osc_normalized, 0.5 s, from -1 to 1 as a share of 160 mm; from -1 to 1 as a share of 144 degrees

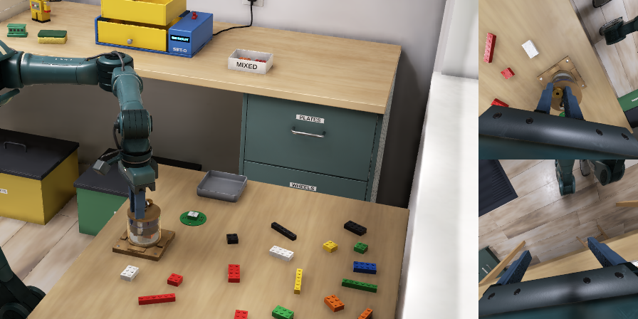R 341 -239 165, 0 0 -100, 0 100 0, 110. L 533 131 107, 1 0 -100, -79 62 0, 21. Base. Camera 1274 -1007 946, -36 81 -46, 90 43 5

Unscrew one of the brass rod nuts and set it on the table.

[0.000, 0.000, 0.000, 0.000, 0.000, 0.000, -1.00, 0.029, 0.000, 0.000, 0.000, -0.001, 0.430, 1.00, 0.000, 0.000, 0.000]
